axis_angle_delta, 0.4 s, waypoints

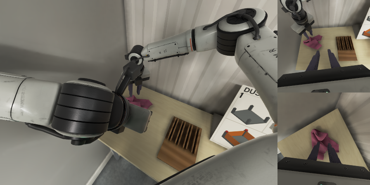R 573 -176 108, 16 2 -99, -1 -100 -2, 34. L 351 -107 252, 40 -41 -82, -72 -69 0, 36. Base. Head -22 46. Camera 145 -30 581, 64 -26 -72, -37 -93 0

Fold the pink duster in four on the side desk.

right position: -2.1 -2.6 0.0; rotation: 0.00 0.20 -0.98 23.4
base: 0.0 0.0 0.0
head: -0.2 0.0
